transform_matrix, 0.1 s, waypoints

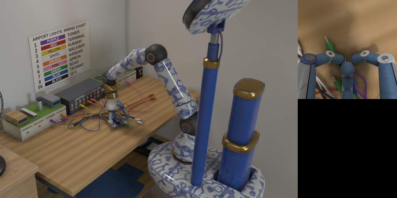R 454 27 0, -31 8 -95, 78 59 -20, 21, tips 0 -17 132, 15 9 133, 18 -10 95. Base. Camera -513 1217 960, 49 -74 -46, -82 -57 4
matrix: -0.542 0.780 -0.311 0.454 0.803 0.591 0.084 0.027 0.249 -0.205 -0.947 0.000; gripper: 0.021; thumb: 0.000 -0.017 0.132; index: 0.015 0.009 0.133; middle: 0.018 -0.010 0.095
base: 0.000 0.000 0.000

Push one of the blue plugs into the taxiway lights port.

matrix: -0.536 0.787 -0.305 0.454 0.808 0.583 0.085 0.027 0.244 -0.201 -0.949 0.000; thumb: 0.000 -0.017 0.133; index: 0.015 0.009 0.132; middle: 0.018 -0.010 0.096
